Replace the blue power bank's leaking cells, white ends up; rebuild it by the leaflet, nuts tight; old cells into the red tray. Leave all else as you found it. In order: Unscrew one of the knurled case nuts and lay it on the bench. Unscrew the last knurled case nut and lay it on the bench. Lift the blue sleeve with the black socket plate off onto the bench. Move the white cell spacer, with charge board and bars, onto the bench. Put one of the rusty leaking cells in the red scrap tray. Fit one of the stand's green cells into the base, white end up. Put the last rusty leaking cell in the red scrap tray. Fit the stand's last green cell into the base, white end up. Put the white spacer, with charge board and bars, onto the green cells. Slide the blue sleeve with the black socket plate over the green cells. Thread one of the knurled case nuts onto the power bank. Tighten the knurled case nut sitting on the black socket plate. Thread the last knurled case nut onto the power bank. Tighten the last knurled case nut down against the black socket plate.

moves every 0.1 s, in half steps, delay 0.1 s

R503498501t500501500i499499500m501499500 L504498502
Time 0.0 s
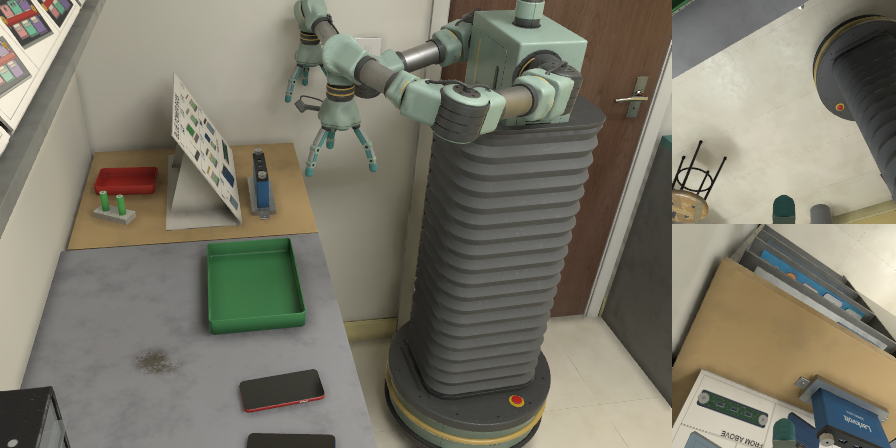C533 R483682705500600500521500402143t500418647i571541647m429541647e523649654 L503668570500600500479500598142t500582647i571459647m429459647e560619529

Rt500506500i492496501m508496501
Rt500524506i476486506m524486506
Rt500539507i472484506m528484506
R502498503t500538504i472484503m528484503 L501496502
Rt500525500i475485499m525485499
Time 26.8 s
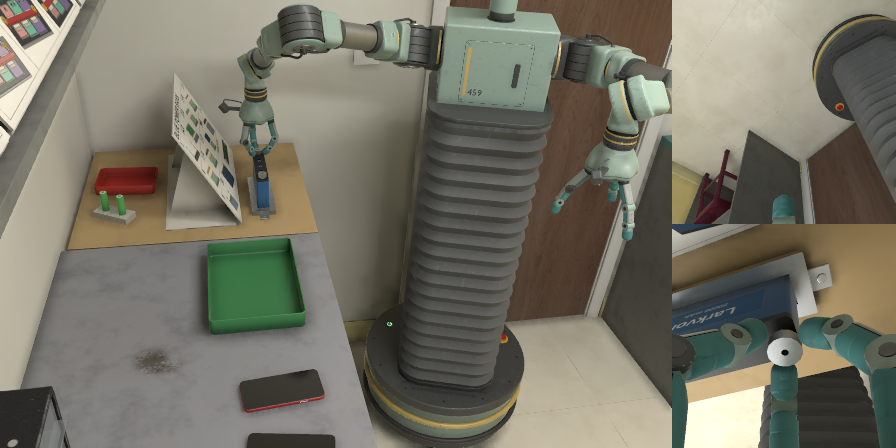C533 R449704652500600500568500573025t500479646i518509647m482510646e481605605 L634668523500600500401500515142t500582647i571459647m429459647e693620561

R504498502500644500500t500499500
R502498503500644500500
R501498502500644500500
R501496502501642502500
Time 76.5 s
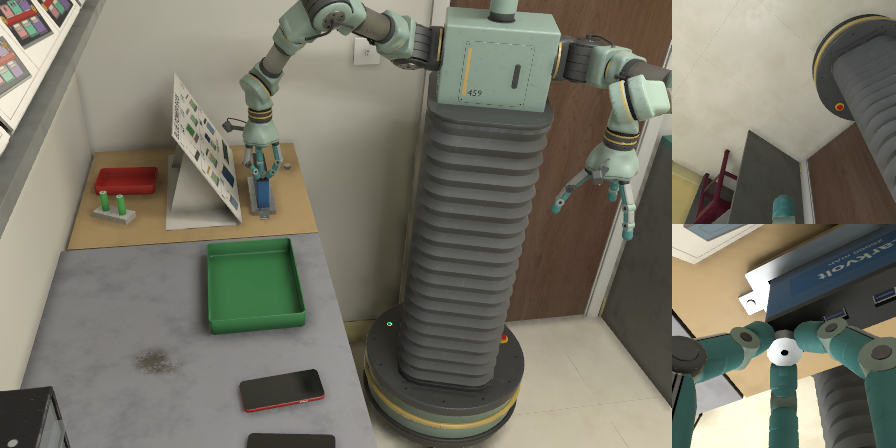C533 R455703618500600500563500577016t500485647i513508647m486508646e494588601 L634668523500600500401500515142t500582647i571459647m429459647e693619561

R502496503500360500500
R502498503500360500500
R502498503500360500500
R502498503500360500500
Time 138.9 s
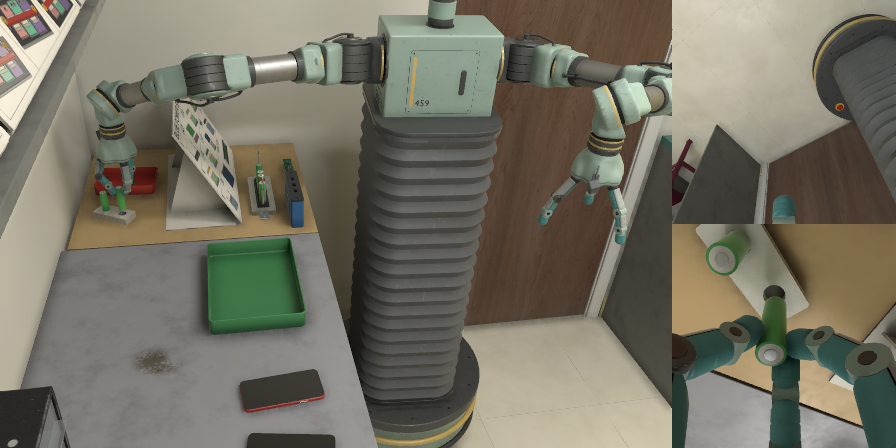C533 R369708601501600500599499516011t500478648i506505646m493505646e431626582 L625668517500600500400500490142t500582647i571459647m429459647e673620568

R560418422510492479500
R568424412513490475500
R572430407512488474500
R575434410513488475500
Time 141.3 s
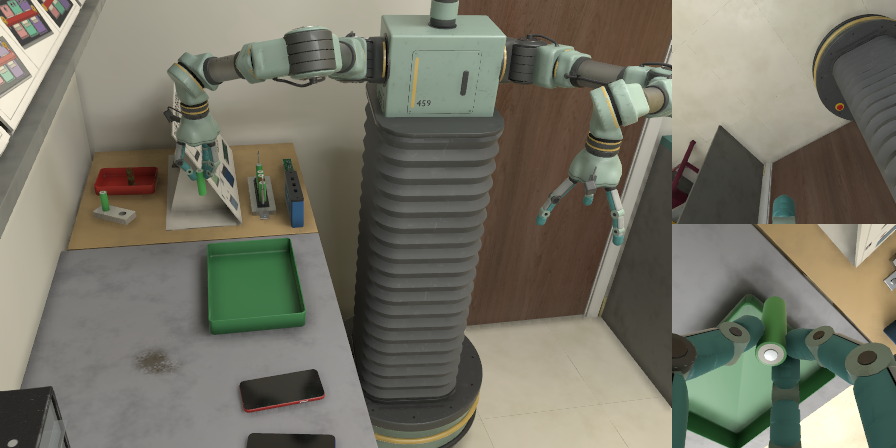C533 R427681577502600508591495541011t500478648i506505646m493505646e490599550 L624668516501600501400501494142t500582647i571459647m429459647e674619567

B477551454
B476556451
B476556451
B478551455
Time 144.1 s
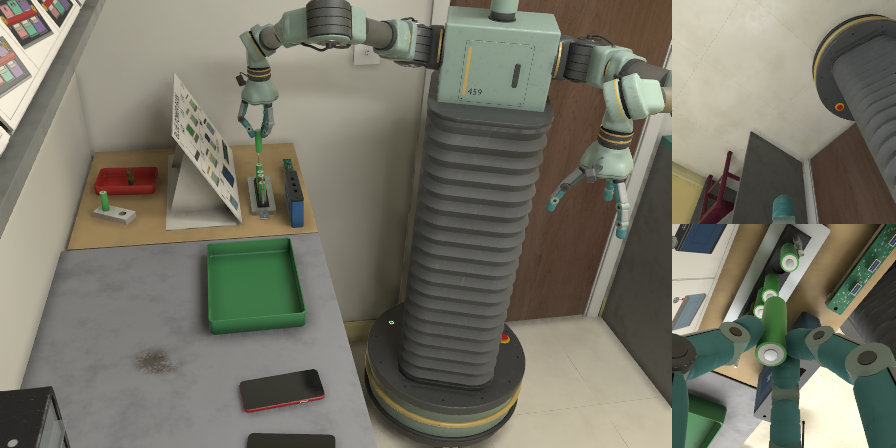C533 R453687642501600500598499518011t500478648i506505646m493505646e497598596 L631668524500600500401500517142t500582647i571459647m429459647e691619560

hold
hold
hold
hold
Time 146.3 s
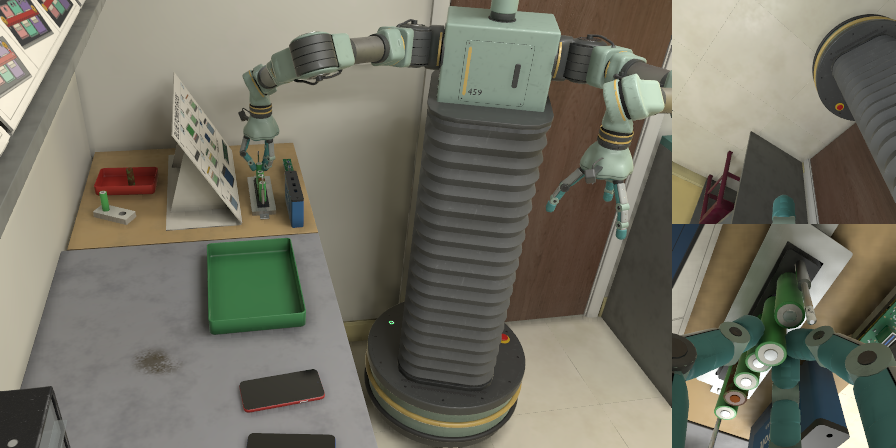C533 R453712643500600499598500518011t500478648i506505646m493505646e489617596 L631668523500600500401500517142t500582647i571459647m429459647e691619560

hold
R503500501
R503504501
R503508501
R502510503
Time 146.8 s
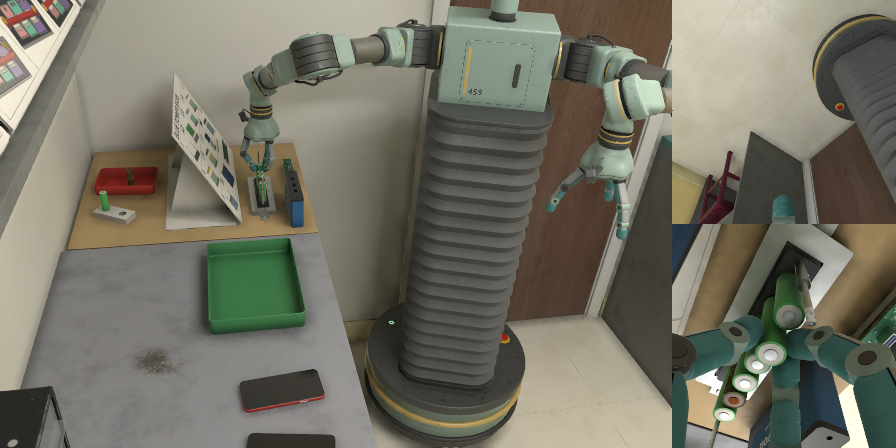C533 R453712643500600499598500518011t500478648i506505646m493505646e489617596 L632668523500600500401500517142t500582647i571459647m429459647e691619560

R502512503
R501512502
hold
hold
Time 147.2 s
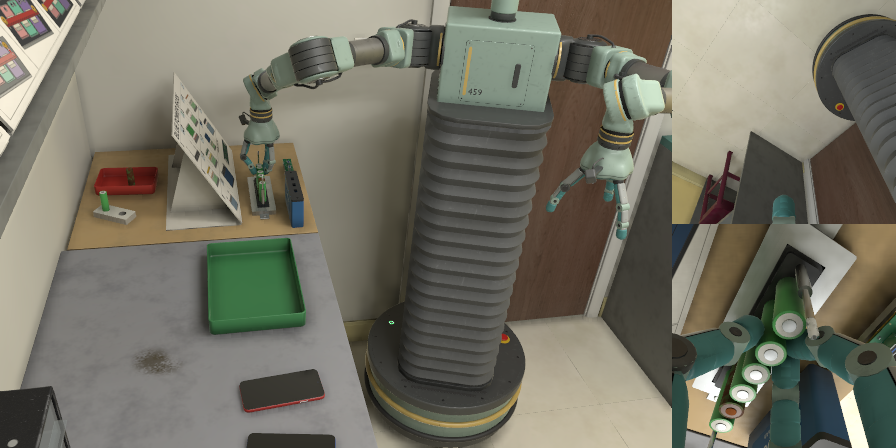C533 R453715643500600499598500518011t500478648i506505646m493505646e488619596 L632668523500600500401500517142t500582647i571459647m429459647e691619560

hold
hold
Rt500496499i503502500m497502500
hold
hold
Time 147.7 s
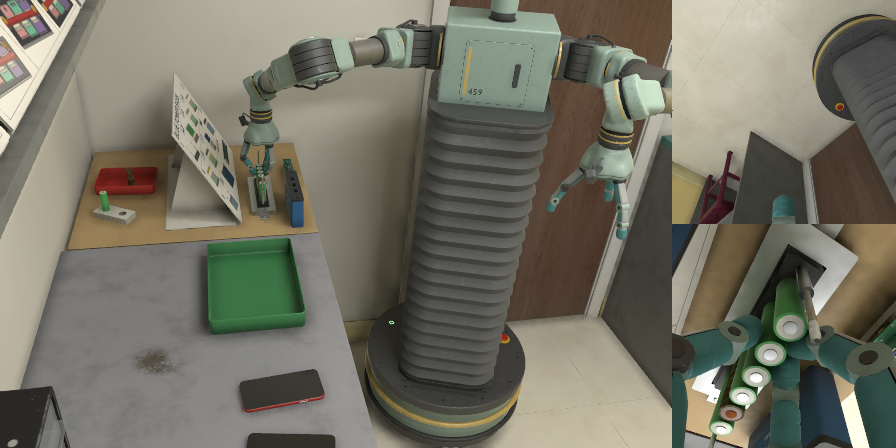C533 R453715643500600499598500518013t500476648i507506646m492506646e488620596 L632668523500600500401500517142t500582647i571459647m429459647e691619560

Rt500496499i503502500m497502500
Rt500495499i503501500m498501500
R504498502t500494500m498500501
Rt500494500i502500501
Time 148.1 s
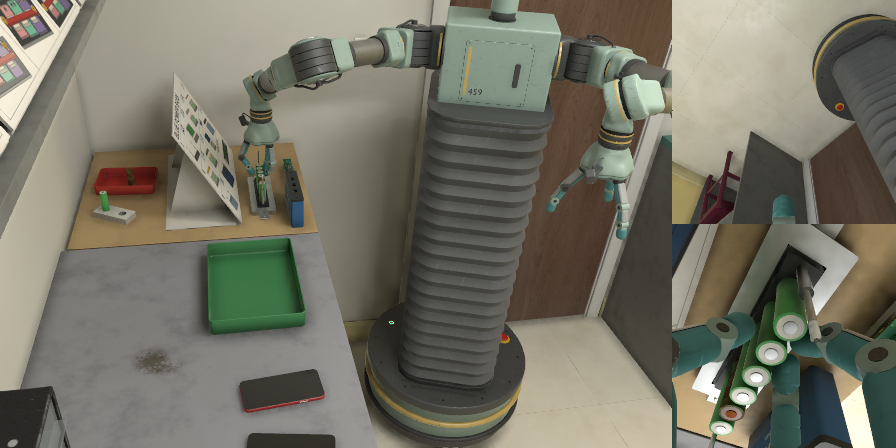C533 R453715643500600499598501518022t500471646i511507646m489508646e488620596 L632668523500600500401500517142t500582647i571459647m429459647e691619560

hold
Rt500498500
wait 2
R501472502
R502450496
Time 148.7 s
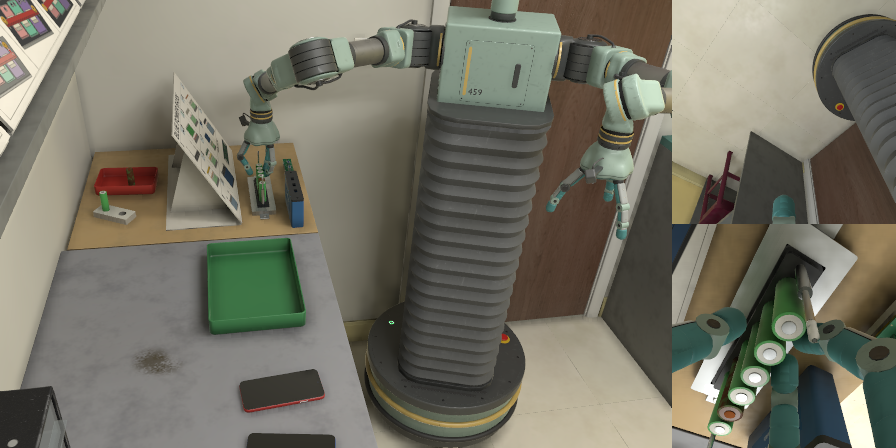C533 R453715643500600499598500518026t500466647i512507647m488507647e488620596 L632668523500600500401500517142t500582647i571459647m429459647e691619560

R509442469
R517452437502500499500
R521468418
R521480421e565490454
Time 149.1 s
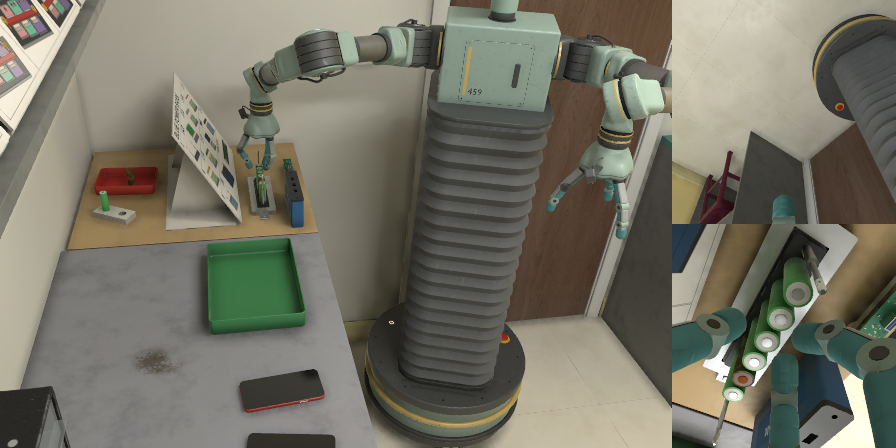C533 R454708639500600499598501518026t500466647i512507647m488507647e493614593 L631668524500600500401500517142t500582647i571459647m429459647e691619560

R513490446
R507496474
hold
hold
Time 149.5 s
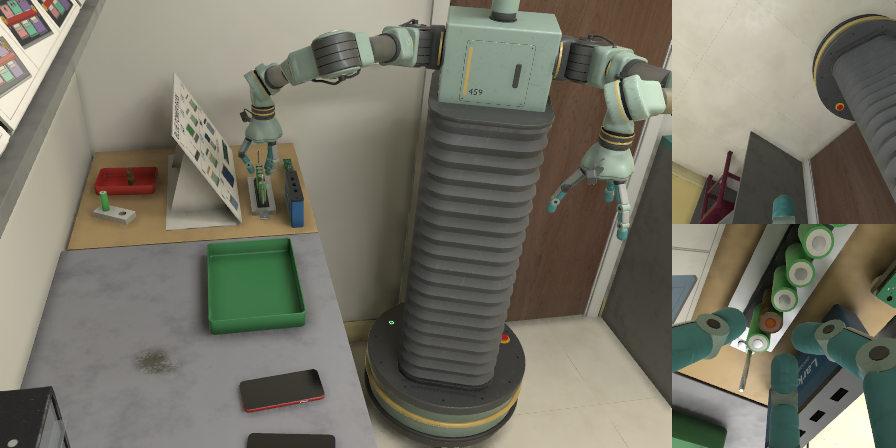C533 R456706628500600500598500518026t500466647i512507647m488507647e501613588 L632668523500600500401500517142t500582647i571459647m429459647e691619560

hold
hold
R502518499
R502536499
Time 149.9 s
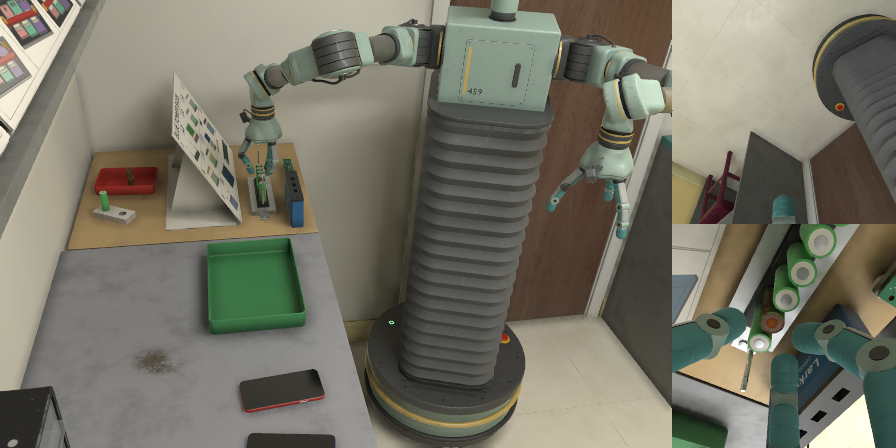C533 R456706628500600500598500518026t500466647i512507647m488507647e501613588 L632668524500600500401500517142t500582647i571459647m429459647e691619560

R503550501
R502548503
R502532503
hold
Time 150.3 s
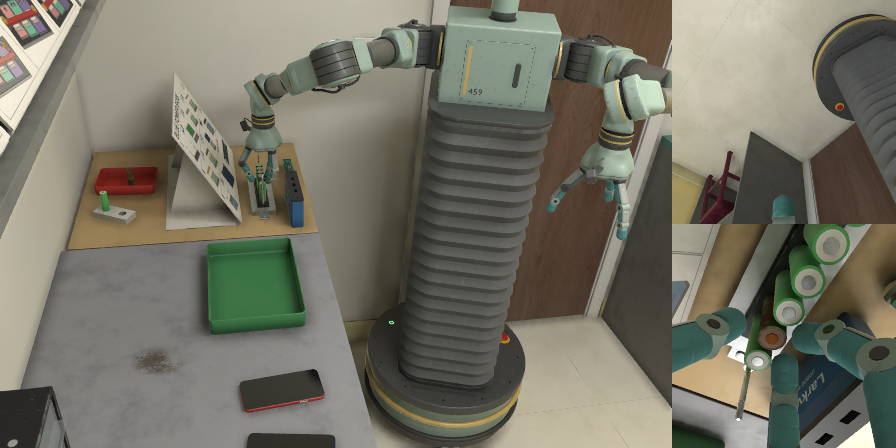C533 R456713628500600500598500518026t500466647i512507647m488507647e500619587 L632668523500600500401500517142t500582647i571459647m429459647e691619560

R501504502
hold
hold
hold
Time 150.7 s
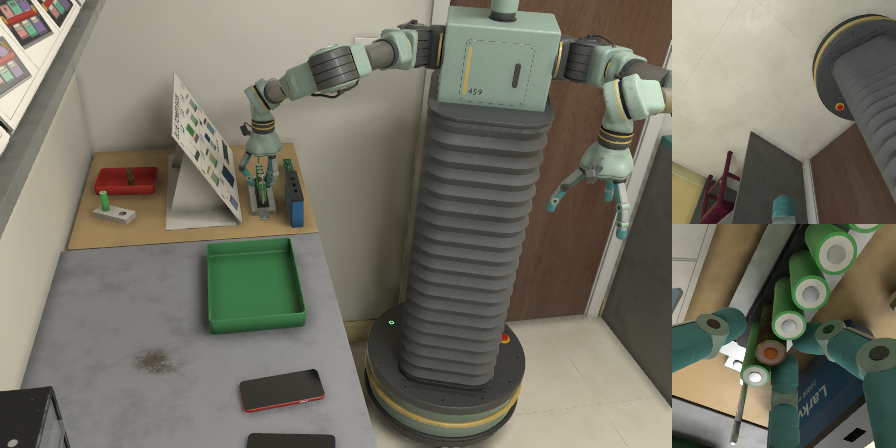C533 R456715628500600500598500518026t500466647i512507647m488507647e499621587 L632668524500600500401500517142t500582647i571459647m429459647e691619560

Rt500503502i496497499m505497499
hold
Rt500504501i496497499m505497498
Rt500507500i495497499m505497498
Rt500507499i495497498m504497498
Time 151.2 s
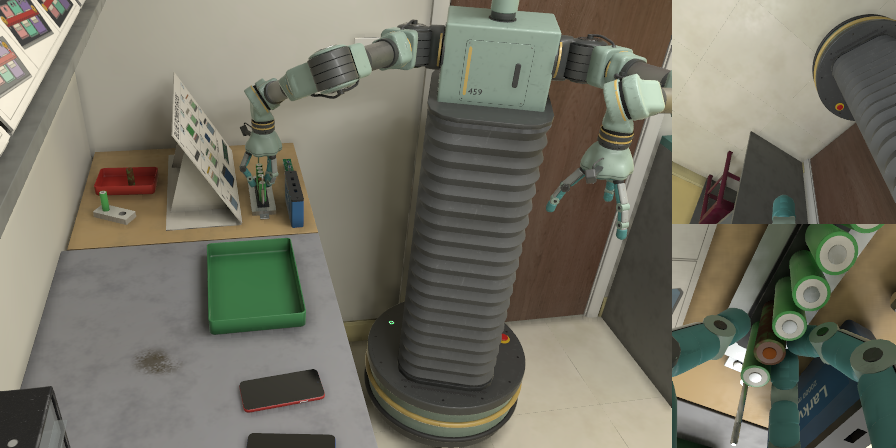C533 R456715628500600500598500518018t500469648i509505646m492505646e499621587 L632668523500600500401500517142t500582647i571459647m429459647e691619560

Rt500507499
Rt500508499
hold
Rt500508498i496498498
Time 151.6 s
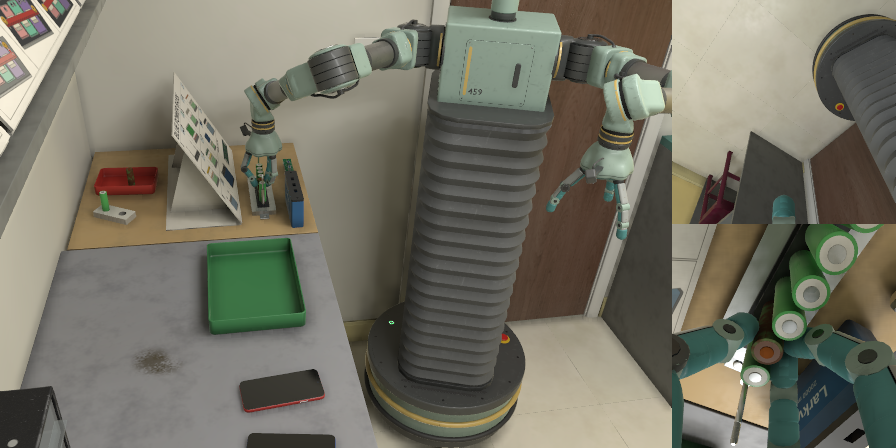C533 R456715628500600500598500518012t500474648i507504646m493504646e499621587 L632668523500600500401500517142t500582647i571459647m429459647e691619560

Rt500510497i494496497m506496497
Rt500512495i494495496m506495496
Rt500512495
Rt500513495m505494496
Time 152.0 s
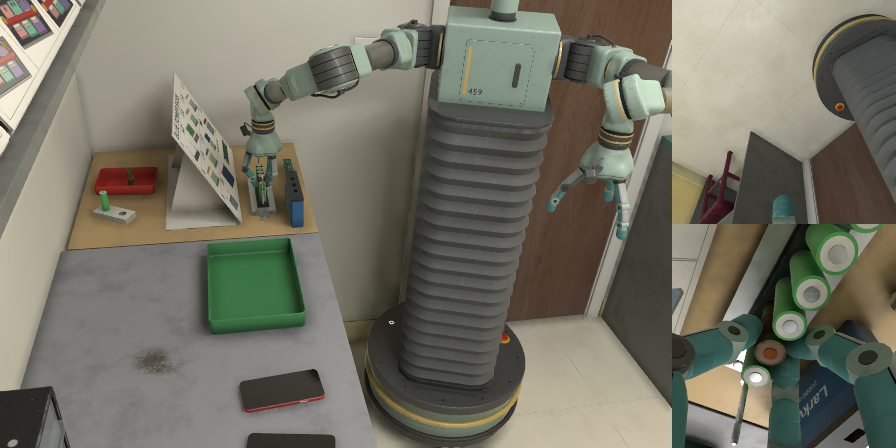C533 R456715628500600500598500518011t500477648i507505646m494505646e500621587 L632668523500600500401500517142t500582647i571459647m429459647e691619560

Rt500513495i496495497
R504492502
R504484502
R504470502
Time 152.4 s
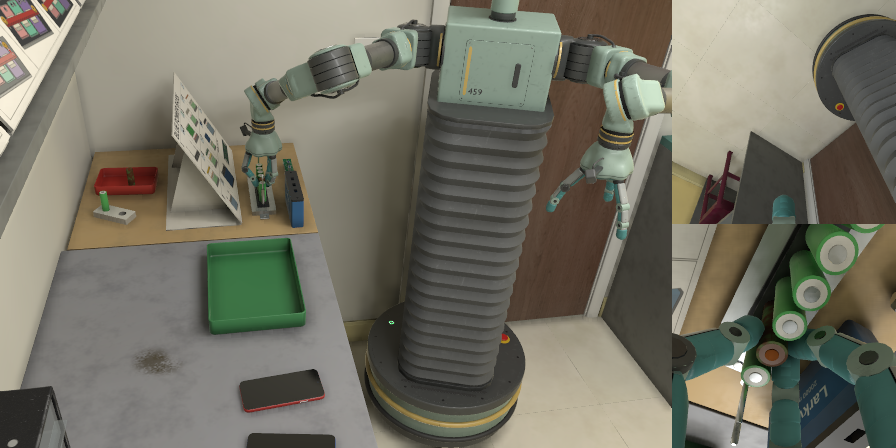C533 R456715628500600500598500518011t500478648i507506646m493505646e500621587 L632668523500600500401500517142t500582647i571459647m429459647e691619560

R501454502
R501436502
R501420502
R502410503
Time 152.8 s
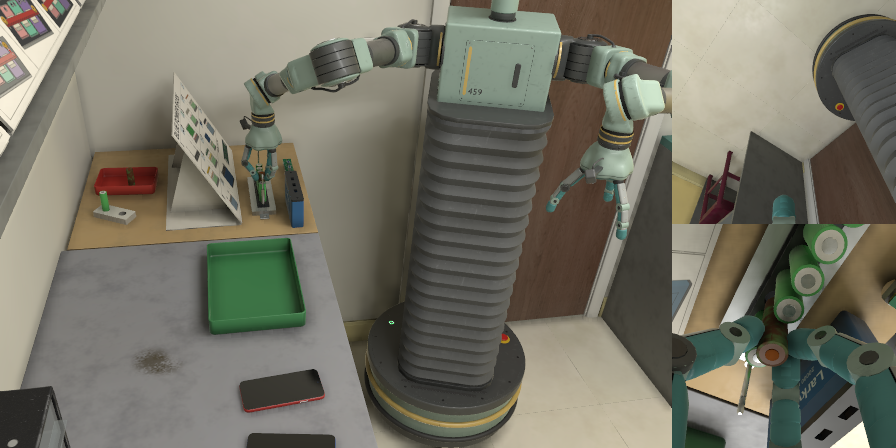C533 R456709628500600500598500518011t500478648i507506646m493505646e501616587 L632668523500600500401500517142t500582647i571459647m429459647e691619560

R502402503500498500500
R502398499501498502500
R497392492503500505500
R492404484506500510500
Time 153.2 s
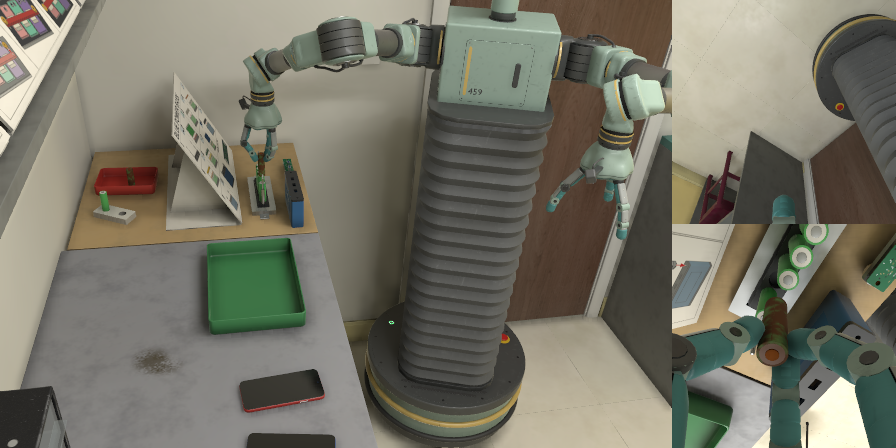C533 R456694628500600500598500519011t500478648i507506646m493505646e504604588 L632668523500600500401500517142t500582647i571459647m429459647e691619560

R489430476507500515500
R489460476507500515500
hold
R497492495502500503500
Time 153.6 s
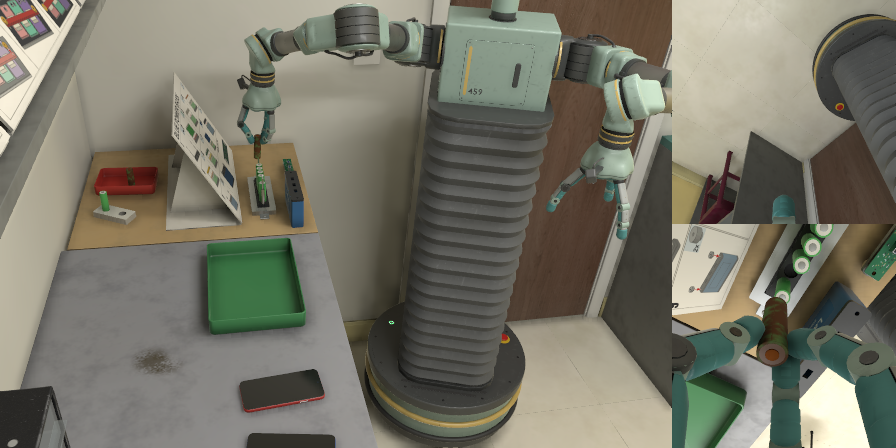C533 R454682624493600503598506519011t500478648i507506646m493505646e512599586 L632668523500600500401500517142t500582647i571459647m429459647e691619560

hold
hold
hold
B500499501
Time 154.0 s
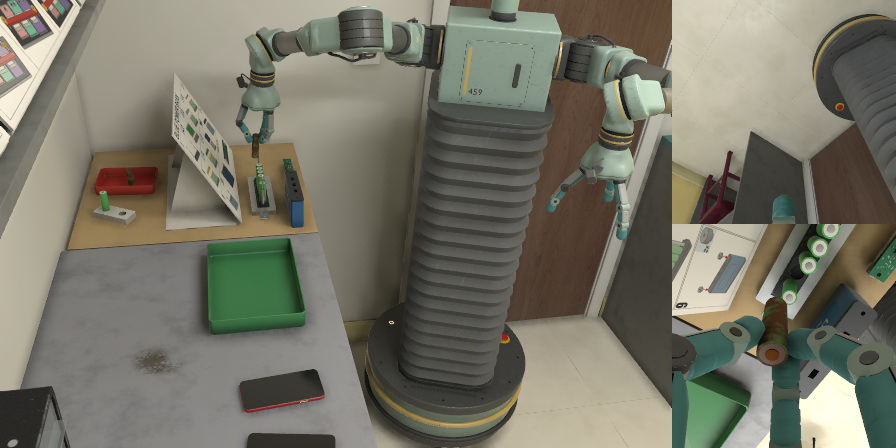C533 R453681624492600504598507519011t500478648i507506646m493505646e513599585 L632668523500600500401500517142t500582647i571459647m429459647e691619560

B503493506
B510482517
B517468529
B523457538
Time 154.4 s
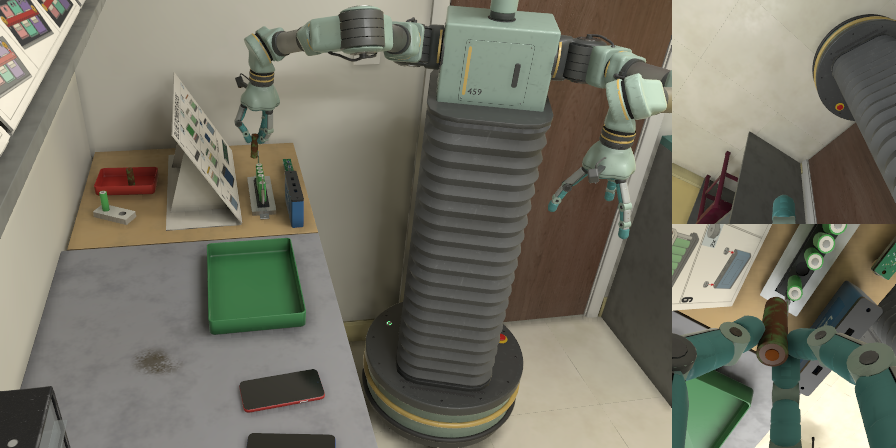C533 R453680620491600504597508521011t500478648i507506646m493505646e511599582 L633668524499600500401499515142t500582647i571459647m429459647e690619561

B527450545
B529447548
B529447548
B526451544
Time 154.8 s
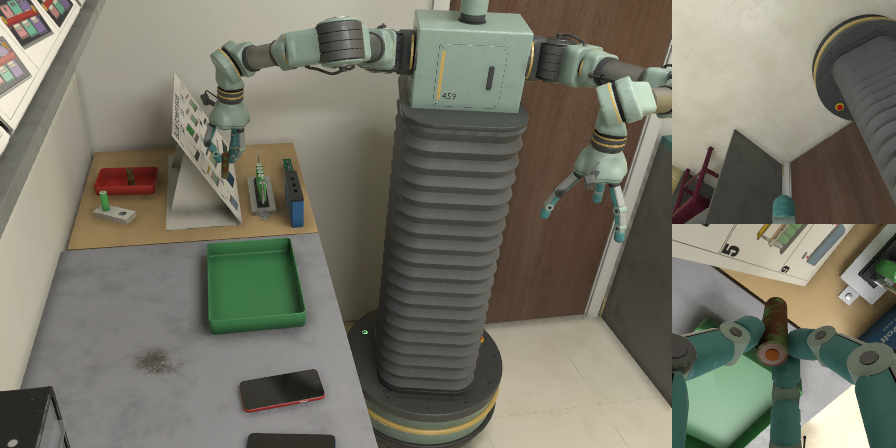C533 R436682592492600503594507533011t500478648i507506646m493505646e501600563 L626668519500600500400500503142t500582647i571459647m429459647e680619564

B522459537
B516471527
B509484516
hold
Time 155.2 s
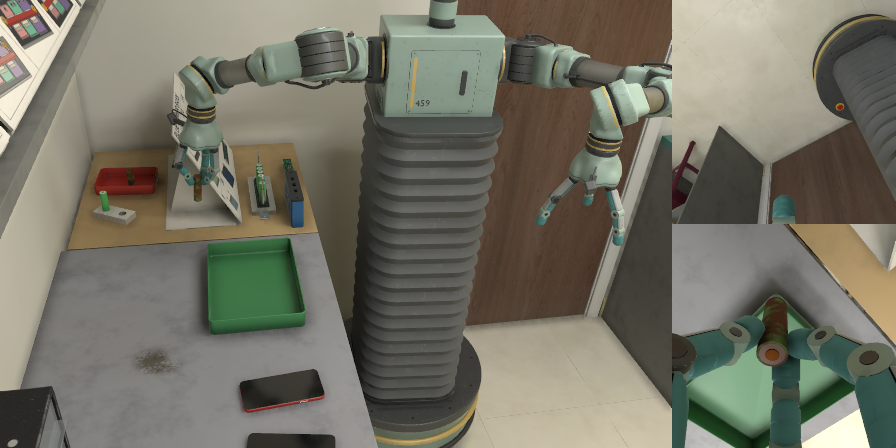C533 R426682567491600502590507543011t500478648i507506646m493505646e495599546 L623668516500600500400500492142t500582647i571459647m429459647e673619567

hold
hold
hold
hold
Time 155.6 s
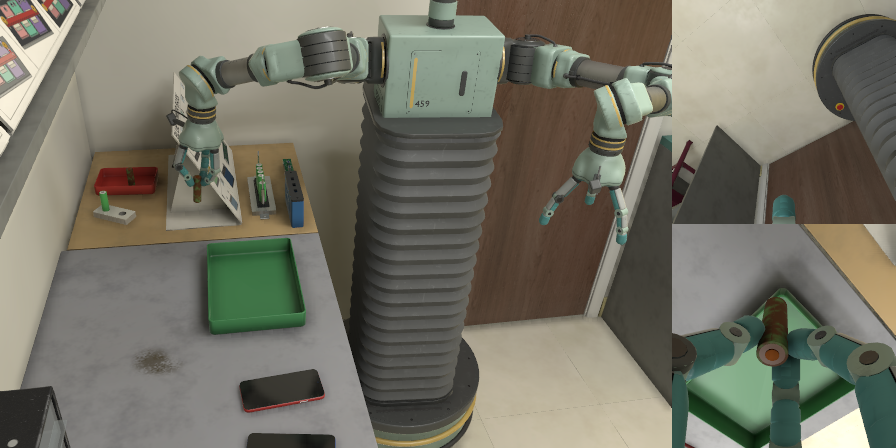C533 R427680566491600502589508544011t500478648i507506646m493505646e494599544 L625668517500600500400500490142t500582647i571459647m429459647e673619567

hold
hold
hold
hold
